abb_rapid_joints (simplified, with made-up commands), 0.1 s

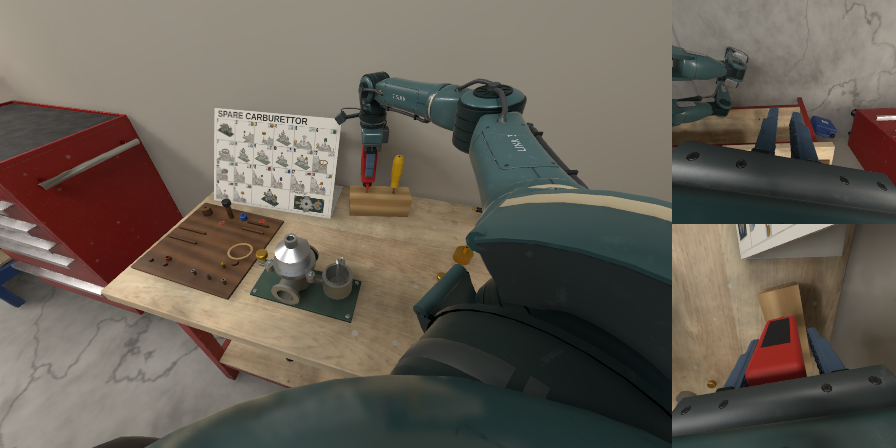R joints 98 58 -106 48 -81 86 -57, 518 -560 963, -1 -1 -100, 72 -69 0, 58. L joints 122 72 -100 117 109 -103 -27, 362 319 1101, 1 -1 -100, 96 29 1, 16. Torso joints 398. Base. Head -42 42. Camera 92 -55 1332, 55 -49 -67, -66 -75 0
T_ROB_R: MoveAbsJ [97.5,58.1,-106.0,48.1,-81.3,86.0,-57.2], v10, fine, tool0;
T_ROB_R: g_MoveTo 57.9;
T_ROB_L: MoveAbsJ [122.2,72.1,-99.8,117.4,108.5,-103.4,-26.6], v10, fine, tool0;
T_ROB_L: g_MoveTo 16.2;
Set_torso [397.6];
Set_base [0.0,0.0,0.0];
Set_head [-41.5,42.4];

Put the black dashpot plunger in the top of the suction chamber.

T_ROB_R: MoveAbsJ [98.7,58.0,-105.8,48.0,-81.7,87.3,-57.2], v50, fine, tool0;
T_ROB_L: MoveAbsJ [121.2,71.9,-100.3,116.3,107.3,-102.5,-25.9], v50, fine, tool0;
T_ROB_L: g_MoveTo 41.2;
Set_base [0.0,0.1,0.0];
Set_head [-41.4,42.4];
